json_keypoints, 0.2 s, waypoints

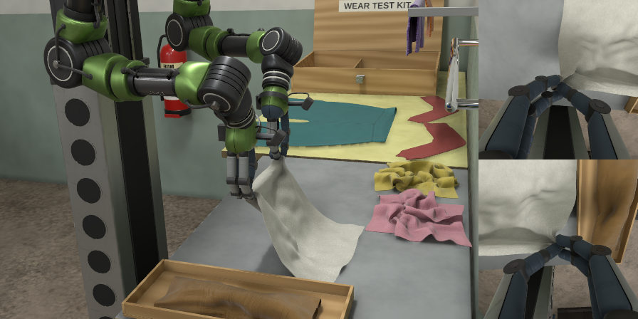R 286 -198 966, 2 0 -100, 0 -100 0, 0, tips 0 -5 141, 12 6 144, -12 6 144. L 286 34 966, 2 1 -100, -1 -100 -1, 0, tips 0 6 145, 12 -6 147, -12 3 145. Base. Camera 628 -1185 1405, -32 89 -34, 95 32 -5
{"right": {"points": [284.3, -197.5, 1085.6, 286.4, -187.7, 965.6, 286.3, -207.7, 965.7], "thumb": [0.0, -4.7, 141.1], "index": [11.5, 5.8, 144.0], "middle": [-11.5, 6.2, 144.3]}, "left": {"points": [284.1, 32.9, 1085.8, 286.4, 23.6, 965.7, 286.5, 43.6, 965.9], "thumb": [0.0, 6.5, 144.7], "index": [11.5, -6.0, 146.8], "middle": [-11.5, 2.7, 145.0]}, "base": [0.0, 0.0, 0.000]}

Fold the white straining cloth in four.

{"right": {"points": [261.6, -196.6, 1082.4, 262.6, -186.6, 962.4, 262.5, -206.6, 962.4], "thumb": [0.0, 7.2, 134.9], "index": [11.5, -4.9, 138.9], "middle": [-11.5, -5.5, 139.0]}, "left": {"points": [262.8, 37.1, 1082.6, 263.5, 27.7, 962.6, 263.7, 47.7, 962.6], "thumb": [0.0, -14.1, 133.5], "index": [11.5, 12.4, 138.0], "middle": [-11.5, 16.6, 137.0]}, "base": [0.2, 0.0, 0.000]}
